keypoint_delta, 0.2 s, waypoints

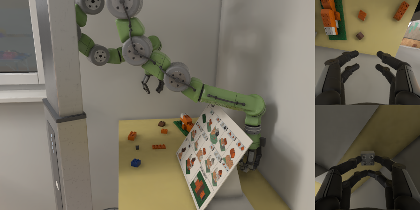R 371 608 1017, 3 100 -3, 66 0 75, 25, tips 18 -19 146, 18 21 146, -18 5 141, -18 -5 141. L -21 455 1560, -1 100 1, -96 0 -28, 42, tips 18 29 146, 18 -29 146, -18 -28 146, -18 29 146. Base. Camera 654, 0 33 94, 100 -1 0

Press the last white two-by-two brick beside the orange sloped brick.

R497463516510501510490501488t500531485i500455474m500474483r500526483 L499500500505500501497500499t500500500i500500500m500499500r500500500 B500500500
